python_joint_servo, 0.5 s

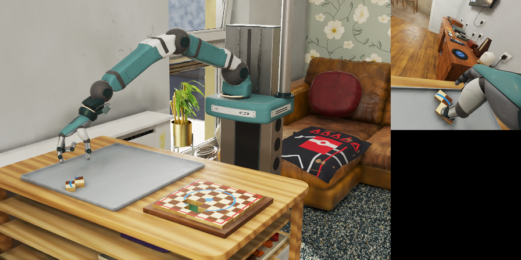R joints 13 59 61 21 24, 812 -144 106, 13 22 -97, 85 -53 0, 44, tips 15 6 124, 15 87 125, 7 43 75. Torso joints 561. Base. Camera 1786 1024 610, -79 -56 -27, -58 82 0
arm.servo_j([0.225, 1.027, 1.068, 0.358, 0.418])
arm.gripper.move(0.044)
arm.move_thumb(0.015, 0.006, 0.124)
arm.move_index(0.015, 0.087, 0.125)
arm.move_middle(0.007, 0.043, 0.075)
torso.move(0.561)
base.move(0.000, 0.000, 0.000)

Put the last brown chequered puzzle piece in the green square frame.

arm.servo_j([0.237, 1.038, 1.052, 0.358, 0.424])
